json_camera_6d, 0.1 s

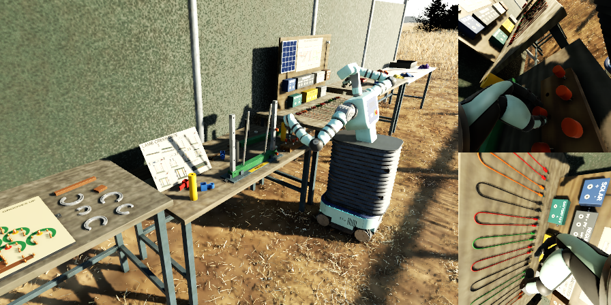R 1096 -610 2615, 50 41 77, -87 19 46, 15, tips 14 20 90, 14 59 92, 6 36 62. L 475 -118 2212, 2 91 41, -23 40 -89, 13, tips 13 -26 105, 20 -51 106, 5 -53 105. Base. Camera 883, -2 -91 -41
{"right": {"position": [1.096, -0.610, 2.615], "rotation": [-0.043, 0.894, -0.445, -0.867, 0.187, 0.461], "gripper": 0.015, "thumb": [0.014, 0.020, 0.090], "index": [0.014, 0.059, 0.092], "middle": [0.006, 0.036, 0.062]}, "left": {"position": [0.475, -0.118, 2.212], "rotation": [0.974, 0.077, -0.214, -0.227, 0.400, -0.888], "gripper": 0.013, "thumb": [0.013, -0.026, 0.105], "index": [0.020, -0.051, 0.106], "middle": [0.005, -0.053, 0.105]}, "base": [0.000, 0.000, 0.000]}

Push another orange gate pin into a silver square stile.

{"right": {"position": [1.095, -0.610, 2.615], "rotation": [-0.043, 0.894, -0.445, -0.867, 0.188, 0.461], "gripper": 0.015, "thumb": [0.014, 0.020, 0.090], "index": [0.015, 0.059, 0.091], "middle": [0.006, 0.036, 0.062]}, "left": {"position": [0.474, -0.124, 2.208], "rotation": [0.974, 0.078, -0.214, -0.227, 0.400, -0.888], "gripper": 0.000, "thumb": [0.013, -0.035, 0.102], "index": [0.019, -0.045, 0.104], "middle": [0.005, -0.049, 0.104]}, "base": [0.000, 0.000, 0.000]}
